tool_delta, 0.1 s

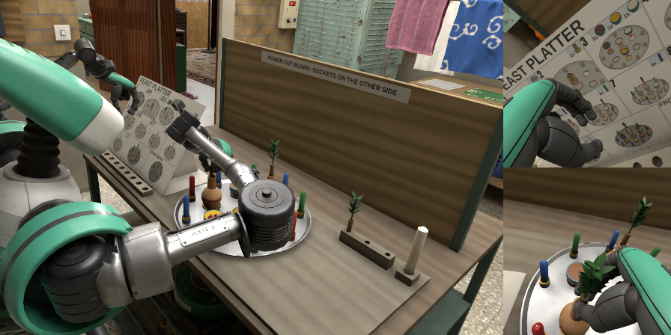R -76 475 936, -15 91 40, 90 -4 44, 6, tips 15 34 124, 24 54 125, 6 55 125, -10 41 61, -21 40 55. L -381 410 1167, -1 100 0, -67 -1 -74, 25, tips 15 -27 124, 23 -67 126, 7 -67 125, -10 -40 66, -22 -39 60. Base. Camera 620, 3 45 89, 100 -7 0

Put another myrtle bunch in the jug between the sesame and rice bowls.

R500500500500500500498t500500500r500500500l500500500 L500500500500500500501t500500500i500500500m500500500r500500500l500500500 B500500500
